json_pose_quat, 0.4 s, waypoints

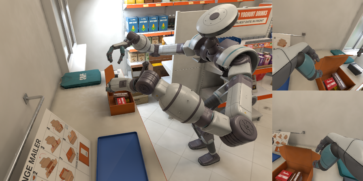R 816 -183 1064, 30 56 -77, 94 -3 35, 36, tips 22 30 154, 30 86 155, 5 86 155. L 843 200 1047, -1 -74 -67, -98 12 -12, 36, tips 21 -30 153, 30 -86 155, 6 -86 155. Base. Camera 915 1000 1509, -18 -84 -52, -97 23 -3
{"right": {"position": [0.816, -0.183, 1.064], "rotation": [0.084, -0.637, -0.692, -0.329], "gripper": 0.036, "thumb": [0.022, 0.030, 0.154], "index": [0.030, 0.086, 0.155], "middle": [0.005, 0.086, 0.155]}, "left": {"position": [0.843, 0.200, 1.047], "rotation": [0.263, 0.586, -0.702, 0.308], "gripper": 0.036, "thumb": [0.021, -0.030, 0.153], "index": [0.030, -0.086, 0.155], "middle": [0.006, -0.086, 0.155]}, "base": [0.000, 0.000, 0.000]}

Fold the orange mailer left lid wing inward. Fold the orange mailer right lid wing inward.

{"right": {"position": [0.897, -0.169, 1.041], "rotation": [0.338, -0.601, -0.659, -0.300], "thumb": [0.022, 0.030, 0.153]}, "left": {"position": [0.900, 0.163, 1.047], "rotation": [0.348, 0.573, -0.678, 0.301], "middle": [0.006, -0.087, 0.155]}}
